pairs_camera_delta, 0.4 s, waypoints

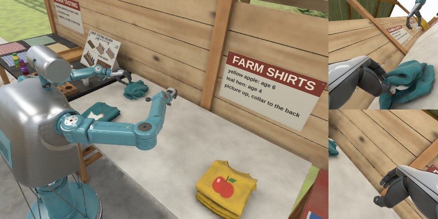R 44 -54 1335, 17 46 87, 42 -84 36, 36, tips 15 22 124, 21 72 125, 4 73 125. L -268 -201 1642, 61 62 50, -79 51 34, 16, tips 15 -32 123, 21 -62 124, 4 -64 124. Base. Camera 906, 4 -80 -60

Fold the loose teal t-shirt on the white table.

R: position x=+0 y=+0 z=+0 grip=-1 thumb thumb_x=+0 thumb_y=+0 thumb_z=+0 index index_x=+0 index_y=-1 index_z=+0 middle middle_x=+0 middle_y=+1 middle_z=+0 | L: position x=+8 y=+5 z=+9 grip=+20 thumb thumb_x=+0 thumb_y=+12 thumb_z=+1 index index_x=+0 index_y=-13 index_z=+1 middle middle_x=+0 middle_y=-10 middle_z=+1 | base forward=+0 left=+0 turn_left=+0.0
